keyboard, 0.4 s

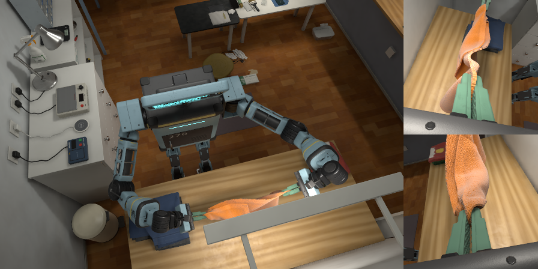R 0 1243 203, 82 54 20, 24 -1 -97, 5. L 338 1107 272, -71 68 -19, -26 0 97, 3. Base. Camera 2414, 0 90 44, 100 1 0

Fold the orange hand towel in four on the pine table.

R> d1 f7 w6 i1 l5 L> a29 r50 s4 q1 j2 x2
